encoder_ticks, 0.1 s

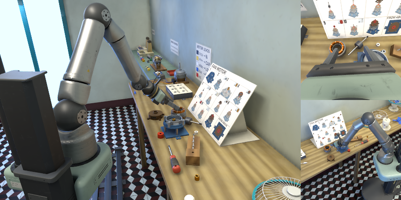R joints 8 31 -11 126 -118 31 -24, 514 -265 109, 39 -66 -64, -86 -51 0, 82. Torso joints 507. Base. Camera -613 -518 610, 88 29 -38, 29 -95 -7
2137,2396,1927,3480,705,2397,1775,82,507,0,0,2048

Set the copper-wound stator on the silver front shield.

2150,2449,1948,3421,641,2382,1792,96,507,0,0,2048
